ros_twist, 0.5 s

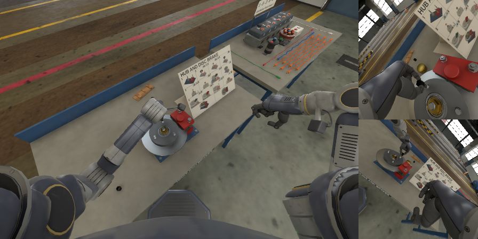R 382 -310 312, 0 0 -100, 70 71 0, 16, tips 17 25 107, 17 69 108, 6 43 74, -10 40 66, -21 39 60. L 499 91 164, 0 0 -100, -98 -18 0, 4, tips 15 -35 124, 16 -63 125, 7 -45 63, -10 -42 56, -22 -42 51. Base. Head 0 57. Camera 103 -2 757, 54 0 -84, 0 -100 0

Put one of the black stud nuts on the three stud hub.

right_twist: {linear: {x: 0.000, y: 0.001, z: 0.000}, angular: {x: 0.00, y: 0.00, z: 0.00}}
right_gripper: {position: 0.016}
right_thumb: {thumb_x: 0.000, thumb_y: 0.000, thumb_z: 0.000}
right_index: {index_x: 0.000, index_y: 0.000, index_z: 0.000}
right_middle: {middle_x: 0.000, middle_y: 0.000, middle_z: 0.000}
right_ring: {ring_x: 0.000, ring_y: 0.000, ring_z: 0.000}
right_little: {little_x: 0.000, little_y: 0.000, little_z: 0.000}
left_twist: {linear: {x: -0.003, y: -0.004, z: -0.009}, angular: {x: 0.00, y: 0.00, z: 0.00}}
left_gripper: {position: 0.000}
left_thumb: {thumb_x: 0.000, thumb_y: 0.000, thumb_z: 0.000}
left_index: {index_x: 0.000, index_y: 0.000, index_z: 0.000}
left_middle: {middle_x: 0.000, middle_y: 0.000, middle_z: 0.000}
left_ring: {ring_x: 0.000, ring_y: 0.000, ring_z: 0.000}
left_little: {little_x: 0.000, little_y: 0.000, little_z: 0.000}
cmd_vel: {linear: {x: 0.000, y: 0.000}, angular: {z: 0.000}}
head: {pan: 0.00, tilt: 0.00}
